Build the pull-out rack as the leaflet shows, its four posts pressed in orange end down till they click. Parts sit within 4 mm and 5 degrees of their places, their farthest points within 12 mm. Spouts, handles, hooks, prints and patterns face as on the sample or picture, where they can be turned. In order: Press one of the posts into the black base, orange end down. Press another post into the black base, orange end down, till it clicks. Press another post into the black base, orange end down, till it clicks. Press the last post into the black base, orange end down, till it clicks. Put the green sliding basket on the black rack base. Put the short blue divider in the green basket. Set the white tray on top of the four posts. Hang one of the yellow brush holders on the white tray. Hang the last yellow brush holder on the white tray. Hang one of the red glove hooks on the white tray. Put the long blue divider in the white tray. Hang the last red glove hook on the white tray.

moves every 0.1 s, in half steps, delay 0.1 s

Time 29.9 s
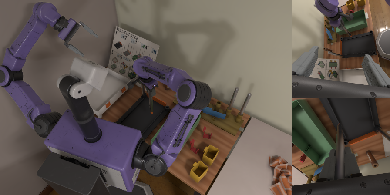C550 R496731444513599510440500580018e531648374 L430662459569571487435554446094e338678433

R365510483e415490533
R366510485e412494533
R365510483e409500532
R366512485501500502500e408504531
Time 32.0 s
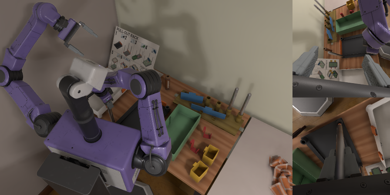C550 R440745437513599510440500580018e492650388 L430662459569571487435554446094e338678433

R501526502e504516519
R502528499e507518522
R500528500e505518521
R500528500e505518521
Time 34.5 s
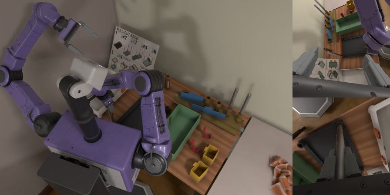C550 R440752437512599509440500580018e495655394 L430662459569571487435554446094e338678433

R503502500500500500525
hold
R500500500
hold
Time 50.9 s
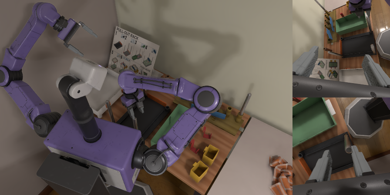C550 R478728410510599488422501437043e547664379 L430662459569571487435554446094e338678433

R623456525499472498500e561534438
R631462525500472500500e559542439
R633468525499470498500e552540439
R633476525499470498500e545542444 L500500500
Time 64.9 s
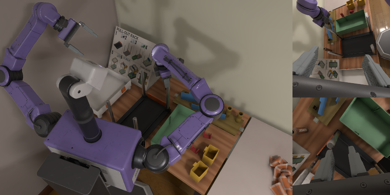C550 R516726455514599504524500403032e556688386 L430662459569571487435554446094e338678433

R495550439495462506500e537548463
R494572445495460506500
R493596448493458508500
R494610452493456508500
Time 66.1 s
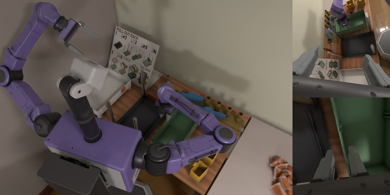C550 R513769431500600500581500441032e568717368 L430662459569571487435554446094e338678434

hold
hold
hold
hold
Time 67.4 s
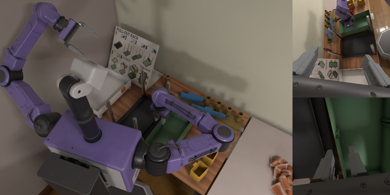C550 R505770427500600500582500442032e567718370 L430662459569571487435554446094e338678434

R488500494
hold
hold
hold
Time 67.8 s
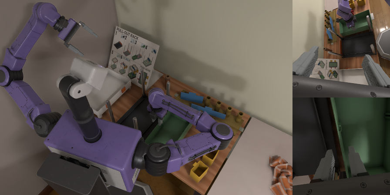C550 R502770426500600500582500442032e567717372 L430662459569571487435554446094e338678434

R500506500
R500516500e497514500
R500532500e496524498
R501546502e496530495
R501562502497500500500e495534496
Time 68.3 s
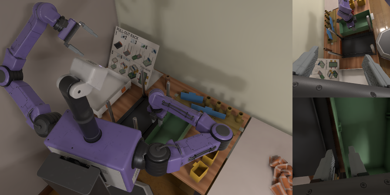C550 R502772426500600500582500442032e566719372 L430662459569571487435554446094e338678434

R502572499
R502576499
R499570498
R500554500
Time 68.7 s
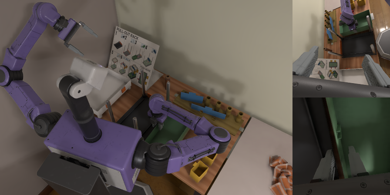C550 R502782426500600499582499442032e565725371 L430662459569571487435554446094e338678434

R499536498
R500518500
hold
hold
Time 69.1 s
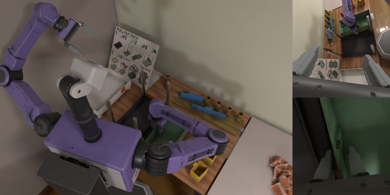C550 R502792426500600499582499442032e564728371 L430662459569571487435554446094e338678434

hold
R500500500501500502468
hold
hold
hold
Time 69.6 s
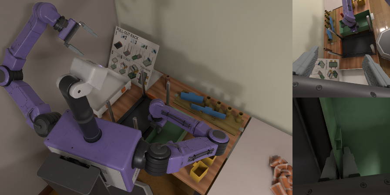C550 R502792426500600499582500442014e565728370 L430662459569571487435554446094e338678434

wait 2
R500496500
R500490500e500502500
R500478500e501494502
R502464499e502488503
R500452500e503478508
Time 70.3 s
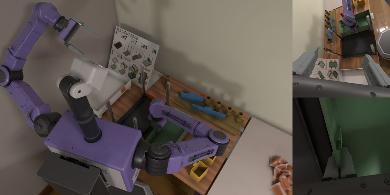C550 R502791426499600500582501442007e565729370 L430662459569571487435554446094e338678434

R500448500e503478508
R500454500
R500466500
R500480500
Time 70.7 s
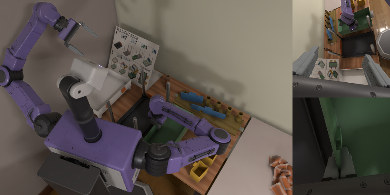C550 R502784426499600500582501442007e566725370 L430662459569571487435554446094e338678434

hold
hold
R502498499499500496500
hold
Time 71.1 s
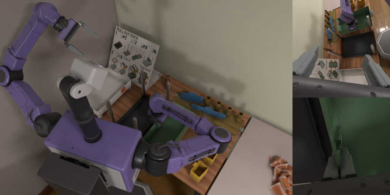C550 R502780426499600500582501442007e566724371 L430662459569571487435554446094e338678434

hold
hold
R500482500
R501462502
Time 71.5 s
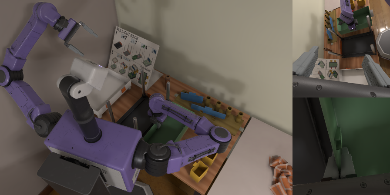C550 R502780426500600500582500442007e566724371 L430662459569571487435554446094e338678434

R504426502499502498500
R507398502e506450508
R509374506
R509366506
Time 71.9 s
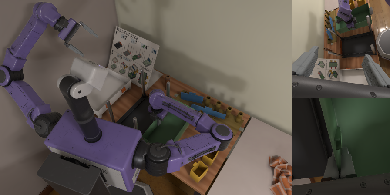C550 R503773426500600500581500442007e567718372 L430662459569571487435554446094e338678434

R510360507499502498500
R509360506e499424506
R505364506
R500370510
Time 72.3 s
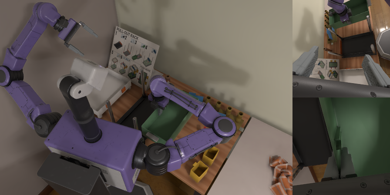C550 R505747427500600499580499441007e567705373 L430662459569571487435554446094e338678434

R488384517
R475398523499502498500
R458420531e465446543
R444436539
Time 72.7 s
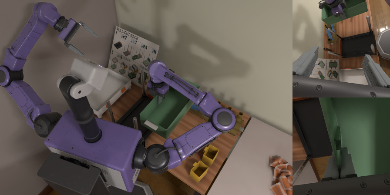C550 R503727430500600499580499440007e564692376 L430662459569571487435554446094e338678434

R429456545500502500500
R421470551
R415484556
R411494561e425490573
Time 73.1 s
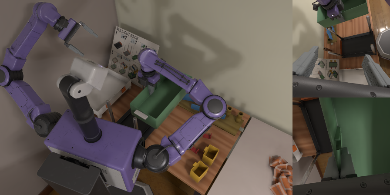C550 R492718437500600499579499439007e555685386 L430662459569571487435554446094e338678434

R408504564
R407514566
R409526565
R416540562e421530558
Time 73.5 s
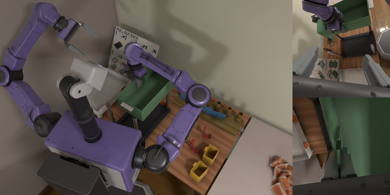C550 R479717446500600498579499439007e541683399 L430662459569571487435554446094e338678434

R433564550e439546548
R452586536e462560536
R474610519e487570522
R492624509499502498500e502580513
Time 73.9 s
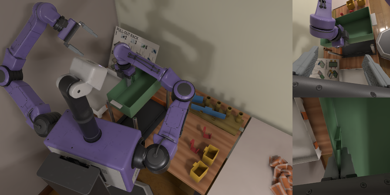C550 R464727457500600499579499439007e529690408 L430662459569571487435554446094e338678434

R500634500
R503638498
R500640497e508590497
R500638497
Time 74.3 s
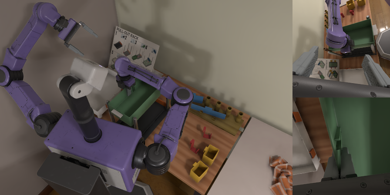C550 R462746459500600499579499439007e530704410 L430662459569571487435554446094e338678434

R500632497
R502620496e498572491
R502592496e498556491
R502562496
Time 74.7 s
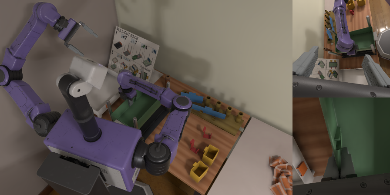C550 R462773459500600499579499439007e530718409 L430662459569571487435554446094e337678434

R502530499
hold
hold
hold
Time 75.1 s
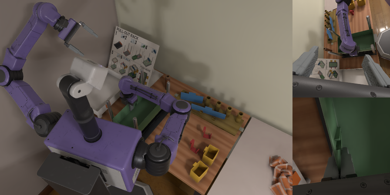C550 R462781458500600499579499439007e529723408 L430662459569571487435554446094e338678434

hold
R503504498496500495500
R504512499494500492500
R504522499493500490500
R503528500
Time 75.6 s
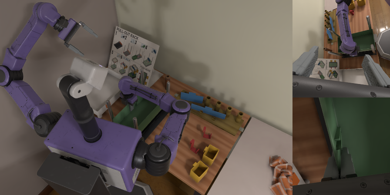C550 R463782458502600497579497438007e529723409 L430662459569571487435554446094e338678434

R505526506
R506520511
R507512512501500502500
R506510508502500503500
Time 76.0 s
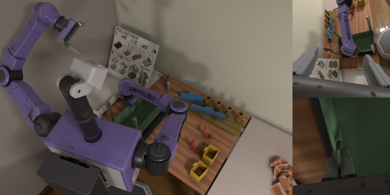C550 R463787459504600496579494439007e526724409 L430662459569571487435554446094e338678434

R506510505504500505500
R506508501505500504500
R503504500
R502500499
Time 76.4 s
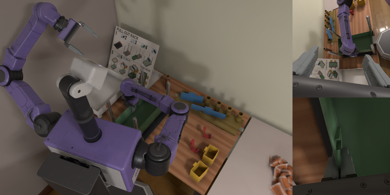C550 R464789461501600498579498439007e528726408 L430662459569571487435554446094e338678434

Re500508497
R500500500499500498500
hold
hold
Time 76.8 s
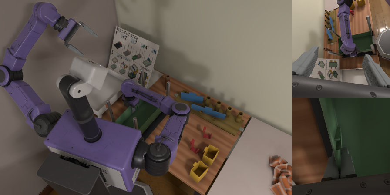C550 R464789461500600499579499439007e529727407 L430662459569571487435554446094e338678434

R502500499500500500523
hold
hold
hold
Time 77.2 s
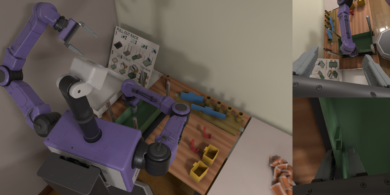C550 R465789461500600499579500439030e529727407 L430662459569571487435554446094e338678434

R500498500
R500488500
R500472500
R500442500e506472505
R501416502e509460506
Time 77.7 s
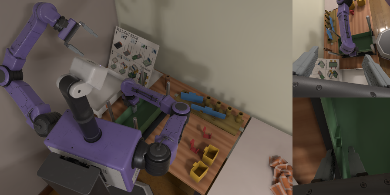C550 R464788461500600499579499439030e529726408 L430662459569571487435554446094e338678434

R512400506500506500500e514450505
R527400513500512500500e520440503
R551406522500522500500e528444494
R573414531500530500500
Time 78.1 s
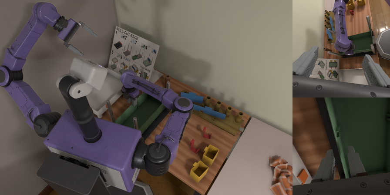C550 R467770462500600499576500435030e531718409 L430662459569571487435554446094e338678434

R594422540500538500500
R607430543500544500500
R613438545500546500500e533460481 Le502500499
R615444547500546500500e528468481
